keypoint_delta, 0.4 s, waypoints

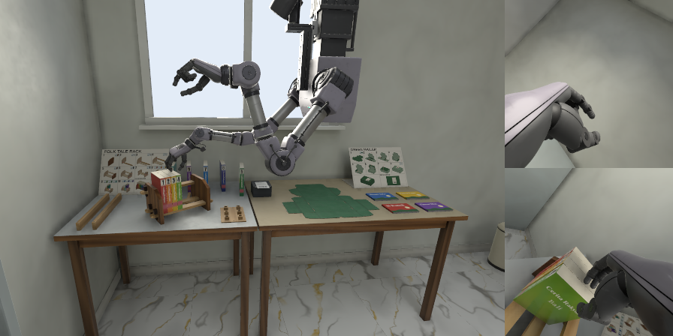R -396 405 1349, -28 95 12, -76 -15 -63, 35, tips 15 22 124, 23 71 125, 5 72 125, -11 40 66, -27 38 59. L -231 -4 893, -77 62 -16, 63 77 -7, 12, tips 15 -27 124, 22 -65 125, 5 -43 74, -11 -40 66, -27 -38 59. Base. Camera 1438, 1 28 96, 100 -2 0

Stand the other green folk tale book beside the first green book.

R545486541516500509501501515t500500500i500501500m500500500r500500499l500500500 L500500500503503500497497500i500500501m500500500r500500499l500500499 B500500500
